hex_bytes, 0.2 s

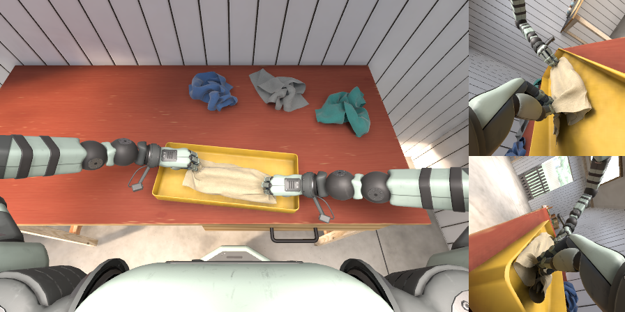R 97 627 220, -37 88 30, -93 -37 -8, 0, tips 11 38 105, 19 42 106, 2 41 106, -10 38 102. L -120 619 288, 41 90 17, -91 41 5, 0, tips 11 -34 104, 18 -41 105, 4 -36 103, -11 -38 102. Base. Head 0 62. Camera 1515, 0 88 47, 100 0 0

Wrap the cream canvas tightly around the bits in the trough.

7EB81C7AD800800800FFF7ED7BD84C81182C8247F68198188008008008047E27BF800800800FFF800800800800800800800800800800800800800800800800800
